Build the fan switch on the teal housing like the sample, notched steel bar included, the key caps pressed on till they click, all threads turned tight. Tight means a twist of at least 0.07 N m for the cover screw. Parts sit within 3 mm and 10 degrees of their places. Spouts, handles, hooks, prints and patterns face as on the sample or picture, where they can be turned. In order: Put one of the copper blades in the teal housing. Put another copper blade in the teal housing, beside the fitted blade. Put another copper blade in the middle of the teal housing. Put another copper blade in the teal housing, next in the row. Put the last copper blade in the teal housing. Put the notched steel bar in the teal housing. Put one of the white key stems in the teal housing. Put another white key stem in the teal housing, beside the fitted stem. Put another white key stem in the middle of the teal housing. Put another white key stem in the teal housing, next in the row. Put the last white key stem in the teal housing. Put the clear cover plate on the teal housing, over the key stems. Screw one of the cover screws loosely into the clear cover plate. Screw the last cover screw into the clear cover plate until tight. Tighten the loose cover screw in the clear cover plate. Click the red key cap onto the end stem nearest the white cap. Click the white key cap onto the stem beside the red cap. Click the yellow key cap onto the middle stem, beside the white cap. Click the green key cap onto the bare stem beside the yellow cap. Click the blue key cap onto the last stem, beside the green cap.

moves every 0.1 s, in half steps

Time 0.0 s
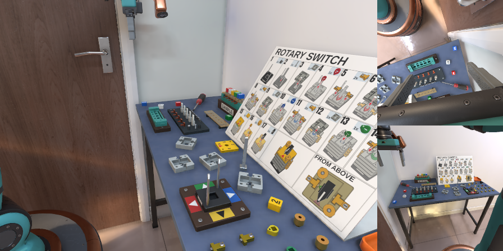C524 R445508483500600500481500598110

R497498497500500500460
R504506496500510500460
R516518491500526500460
R532536488500540500460
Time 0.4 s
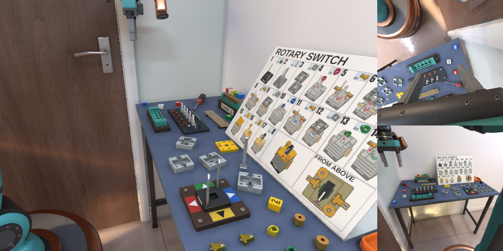C524 R446509482500600500489500599060

R545552484500548500460
R553564482500550500465
R558568481500550500500
R559570479501550499500
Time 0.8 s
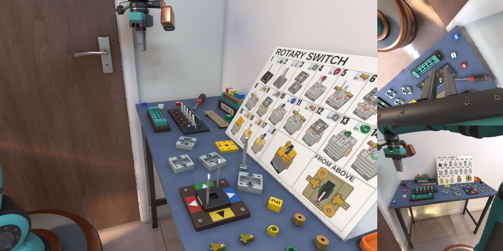C524 R455520480499600500517500598014

R559568479500550497500
R558570478499550499500
R558568478499550499500
R559570479500550500500
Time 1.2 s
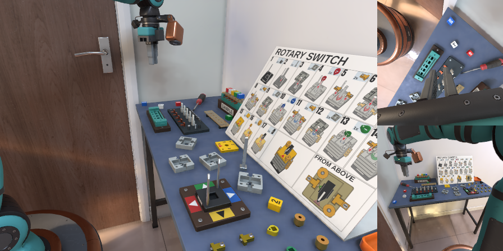C524 R465532477500600500545500590014

R561570478500552500500
R561572478500552500500
R561570478501550499500
R556570479500550497500
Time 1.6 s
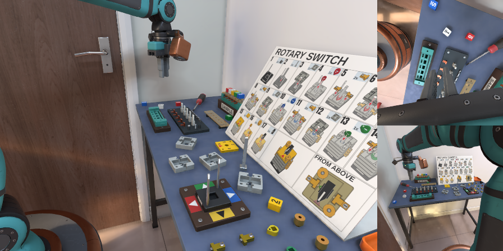C524 R475544474500600500568500573014

R552574480499550499500
R543580486499550499500
R532584488500550500500
R519578491500550500500
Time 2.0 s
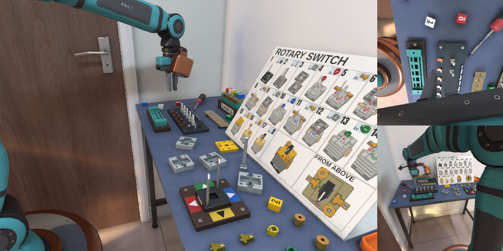C524 R482557472500600500586500550014

R509564495500550500500
R503542497500542500500
hold
hold
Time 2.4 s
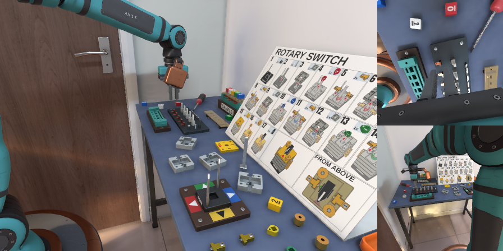C524 R483565471499600500595501531014

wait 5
R497496497
R496494496
hold
hold
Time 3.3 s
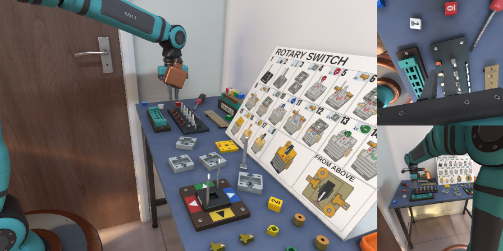C524 R483564471499600500595501530014

hold
R500504497
R501538499
R501574499
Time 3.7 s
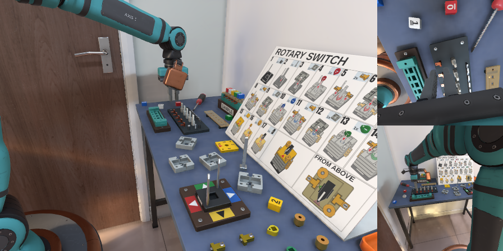C524 R483567471500600500595500531014

R500578500
R499558499
R499528499500500497500
R497510497
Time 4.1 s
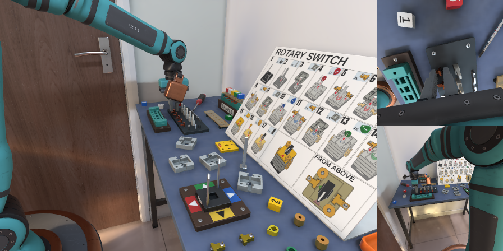C524 R483577471500600500595500531014

R499502499
hold
hold
R499498499500500500486
hold
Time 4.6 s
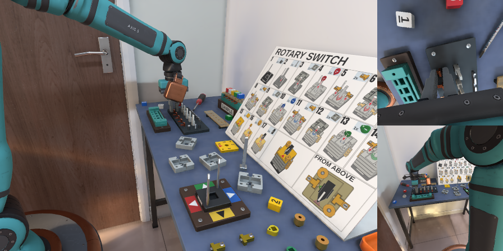C524 R483578471500600500595500530004

hold
hold
R499484499
R499462499
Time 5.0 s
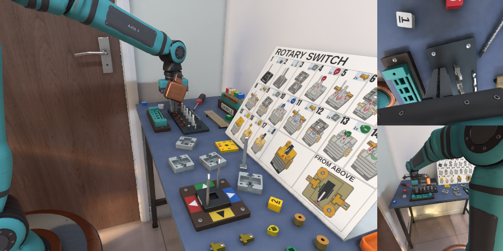C524 R483577471500600499595500530003

R482448492
R451448484
R418464474
R396478467
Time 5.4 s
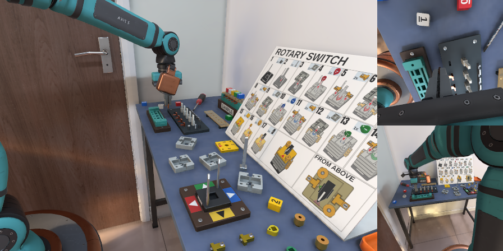C524 R475570469501600500595499530003

R397492466
R414500472
R440504481
hold
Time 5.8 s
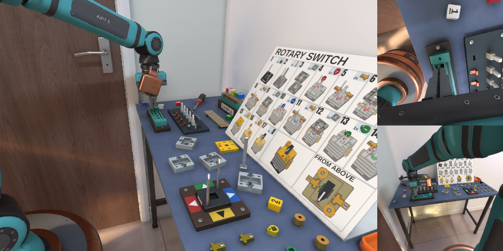C524 R462570465501600500595499530003

hold
R495500497
hold
hold
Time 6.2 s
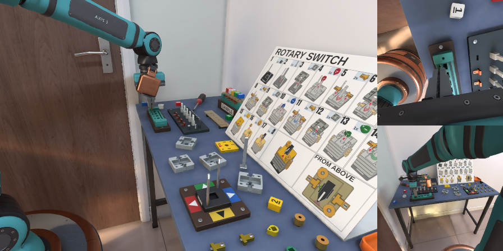C524 R461570465500600500595500530003

R497506497
R497514497
R499526499
R499530499
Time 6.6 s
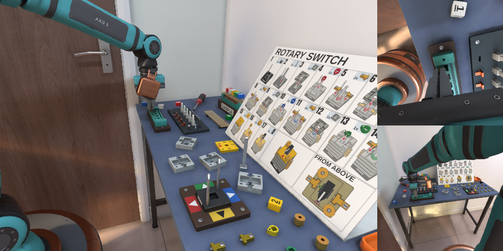C524 R461573465500600500595500531003

R499524499
hold
hold
hold
hold
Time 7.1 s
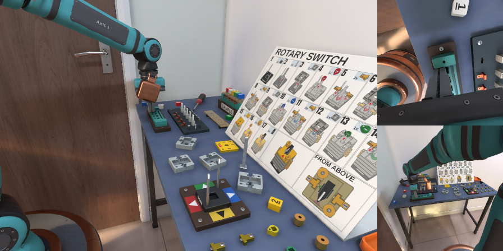C524 R461575465500600500595500530003

R499502499501500501511
hold
hold
hold
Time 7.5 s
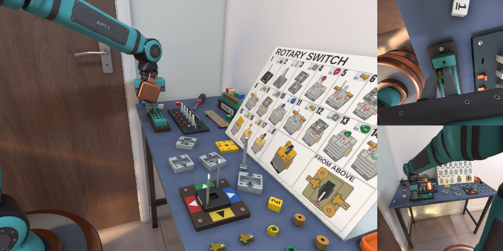C524 R461575465500600500595500531014

R499496499
R499480499
R504462496
R536462495
R573474492
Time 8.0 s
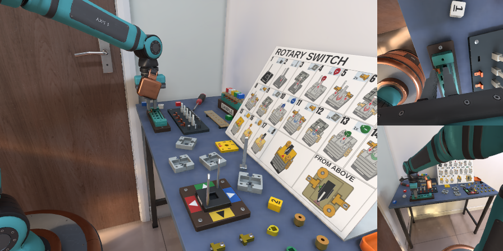C524 R462571464500600500595500531014

R607490491
R618498489
R604502491
R578504492
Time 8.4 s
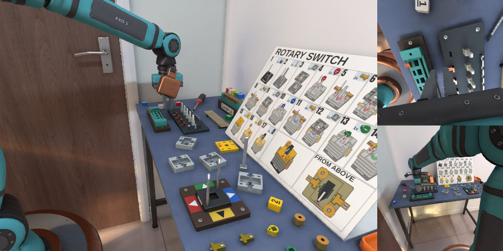C524 R480571463499600500595501531014

R546502494
R523500496
hold
hold
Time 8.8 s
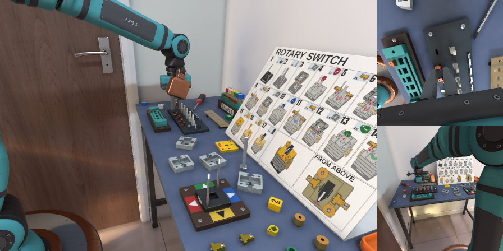C524 R486571463499600500595500531014

hold
hold
R497512497
R496524498
R496532498
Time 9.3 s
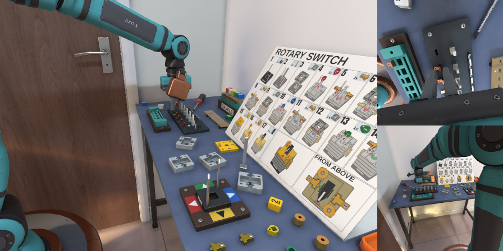C524 R486573463500600500595500530014

R499528499
R499518499
R499508499
R499502499
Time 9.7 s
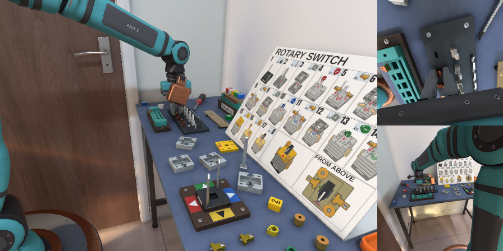C524 R486577463500600500595500530014

hold
R499498499499500499486
hold
hold
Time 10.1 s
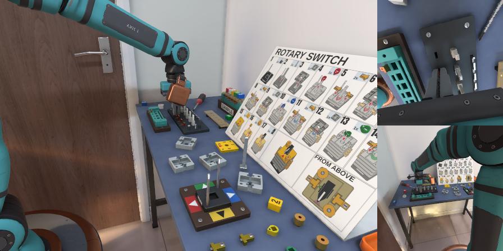C524 R486578463500600500595500530003

hold
R497494497
R497474497
R493452495
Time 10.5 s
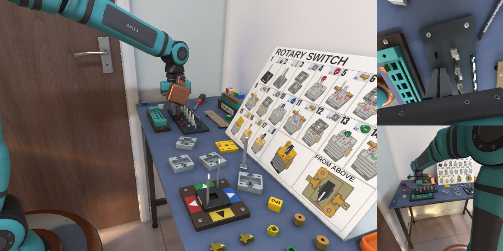C524 R486577463500600499595500530003

R465446491
R433454487
R402472483
R389486481
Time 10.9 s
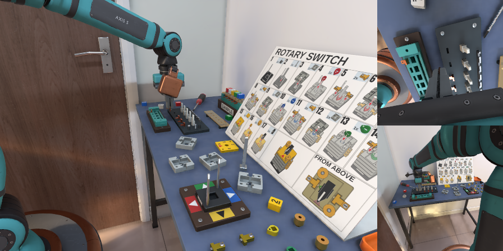C524 R478570461501600499595499530003

R401498481501500501500
R423504485
R454504490
hold
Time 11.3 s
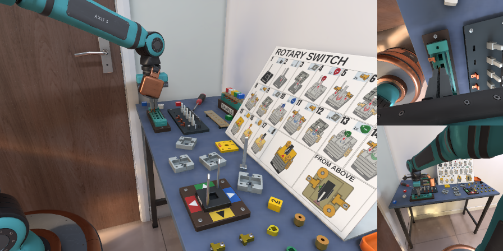C524 R464570459500600500595500530003

hold
hold
hold
R497504497
R496514498
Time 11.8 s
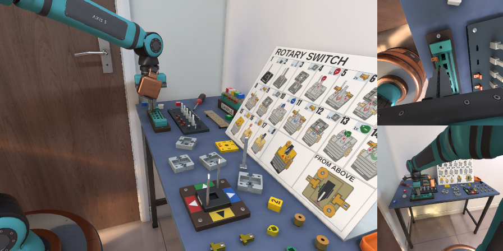C524 R463570459500600500595500530003

R497526500
R499530499
R499524499
hold
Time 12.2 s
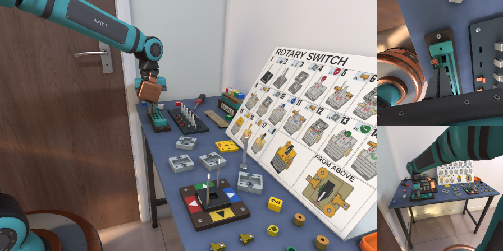C524 R463574459500600500595500530003

hold
hold
hold
R499498499
R499492499
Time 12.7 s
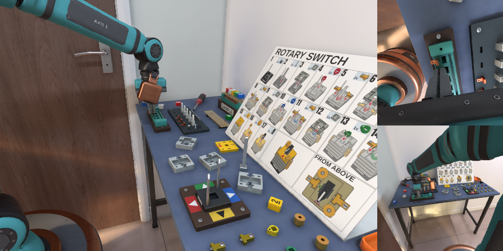C524 R463574459500600500595500530003

R499494499
R499498499
R499502499
R499506499
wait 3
R497508497500498500500
R497510497
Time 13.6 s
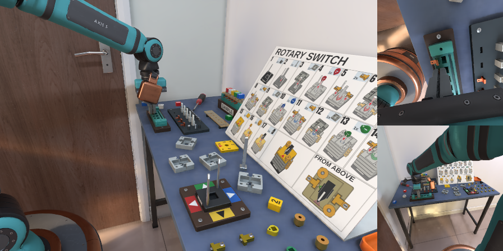C524 R463574459500600500595500531003

R497512497500500500500
R497512497500504500500
hold
R499508499500500500500
